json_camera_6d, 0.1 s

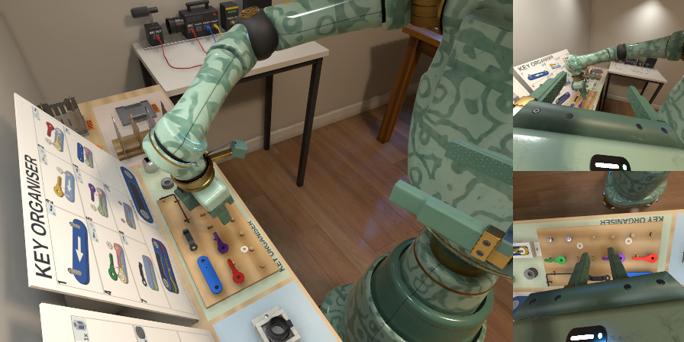R -74 79 653, 21 57 79, 63 53 -56, 33. L 176 1 326, -67 -46 58, 74 -36 57, 110. Base. Camera 577, 1 -73 -69
{"right": {"position": [-0.074, 0.079, 0.653], "rotation": [0.743, -0.621, 0.249, 0.634, 0.534, -0.560], "gripper": 0.033}, "left": {"position": [0.176, 0.001, 0.326], "rotation": [0.059, -0.811, -0.582, 0.740, -0.356, 0.571], "gripper": 0.110}, "base": [0.000, 0.000, 0.000]}

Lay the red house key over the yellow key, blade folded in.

{"right": {"position": [-0.064, 0.097, 0.638], "rotation": [0.872, -0.488, 0.044, 0.388, 0.632, -0.671], "gripper": 0.033}, "left": {"position": [0.176, 0.001, 0.326], "rotation": [0.059, -0.811, -0.582, 0.740, -0.355, 0.571], "gripper": 0.110}, "base": [0.000, 0.000, 0.000]}
